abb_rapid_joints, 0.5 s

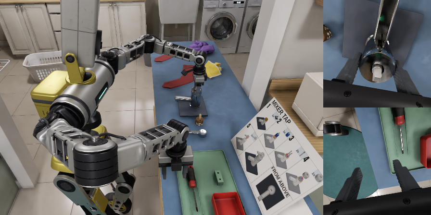R joints 120 37 -126 112 -73 66 -40, 407 -157 181, 1 0 -100, 97 25 1, 58. L joints 81 71 -90 79 89 -81 -161, 448 480 115, 0 0 -100, -20 98 0, 58. Torso joints 451. Base. Camera 456 -670 882, -14 77 -62, 98 18 0
T_ROB_R: MoveAbsJ [120.2,36.8,-126.3,111.9,-73.0,66.3,-40.4], vmax, fine, tool0;
T_ROB_R: g_MoveTo 58.3;
T_ROB_L: MoveAbsJ [81.4,71.3,-90.3,78.8,89.0,-81.1,-160.6], vmax, fine, tool0;
T_ROB_L: g_MoveTo 57.5;
Set_torso [451.3];
Set_base [0.0,0.0,0.0];

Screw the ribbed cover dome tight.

T_ROB_L: MoveAbsJ [81.4,71.3,-90.3,79.0,89.0,-81.1,-160.5], vmax, fine, tool0;
T_ROB_L: g_MoveTo 67.5;
